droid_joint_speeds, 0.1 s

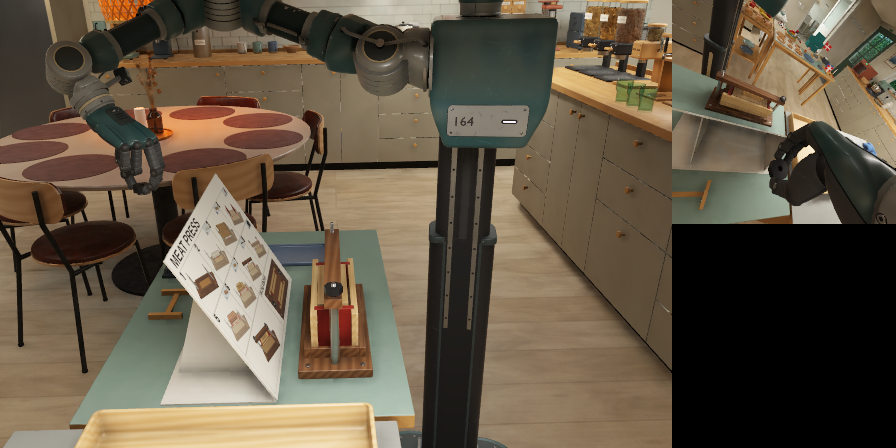R joints 36 116 -64 79 150 -87 -119, 240 -578 311, -1 0 -100, 23 97 0, 23, tips 15 23 124, 25 62 125, 6 62 126, -10 43 56, -22 42 51. Torso joints 807. Base. Camera 1115 -77 622, -91 -16 -38, -17 99 -2

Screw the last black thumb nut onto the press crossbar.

[0.00, 0.01, 0.00, 0.01, 0.00, 0.01, 0.00, 0.91, 0.000, 0.000, 0.000, 0.000, 0.000, 0.000, 0.000, 0.000, 0.000, 0.000, 0.000, 0.000, 0.000, 0.000, 0.000, 0.000, -0.151, 0.170, 0.00]
